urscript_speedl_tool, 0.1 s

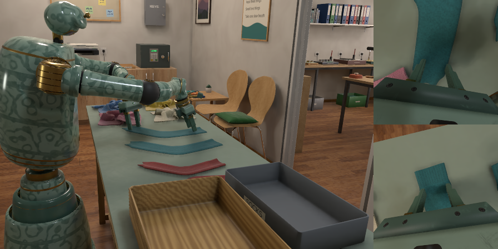R 34 443 1504, 33 93 17, 40 3 -92, 50. L -237 445 1509, 18 98 -10, -52 1 -85, 49. Base. Camera 469, 1 28 96, 100 -2 0

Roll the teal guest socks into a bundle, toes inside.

speedl(in_tool([-0.013, -0.002, 0.025, 0.00, 0.00, 0.00]), a=5) # right
rq_move(139) # right
speedl(in_tool([-0.006, -0.004, 0.036, 0.00, 0.00, 0.00]), a=5) # left
rq_move(141) # left
set_base([0.000, 0.000, 0.00])
